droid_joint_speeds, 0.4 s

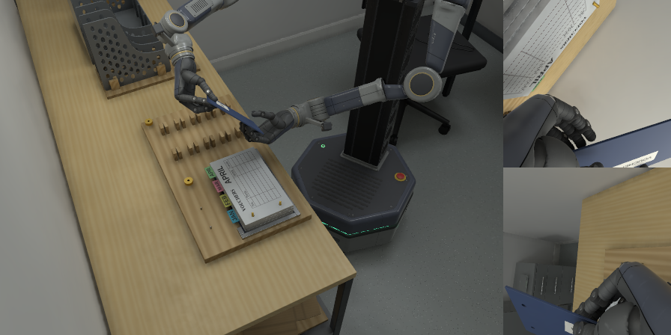R joints 46 65 -63 58 106 -59 57, 664 -185 1075, 7 99 -11, 77 -12 -62, 0, tips 15 38 124, 22 50 125, 5 51 123, -12 50 121, -27 50 109. L joints -3 38 -85 52 -87 -53 -58, 572 -128 962, 54 -43 72, -75 15 65, 24, tips 15 -28 125, 21 -68 125, 4 -67 125, -13 -67 122, -27 -69 109. Torso joints 626. Base. Camera 1349 390 1843, -54 -37 -75, -53 85 -3

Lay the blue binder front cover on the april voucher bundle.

[0.00, 0.00, 0.00, 0.01, 0.00, 0.00, 0.00, 1.00, 0.000, 0.000, 0.000, 0.000, 0.000, 0.000, 0.000, 0.000, 0.000, 0.000, 0.000, 0.000, 0.000, 0.000, 0.000, -0.13, 0.14, 0.14, -0.02, 0.14, 0.10, -0.10, 0.90, 0.000, -0.013, 0.000, 0.000, 0.012, 0.000, 0.000, 0.015, 0.000, 0.000, 0.015, 0.000, 0.000, 0.012, 0.000, 0.000, 0.000, 0.000, 0.000]
